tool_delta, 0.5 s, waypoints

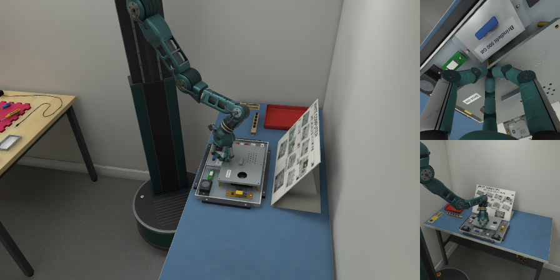R 19 974 1112, 1 100 -1, 99 -1 14, 10, tips 0 -14 151, 11 6 151, -12 7 150. Base. Camera 1043, -3 62 79, 100 5 0

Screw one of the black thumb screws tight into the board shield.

R501500500500501383505t500498500i502502499m498501500 B500500500
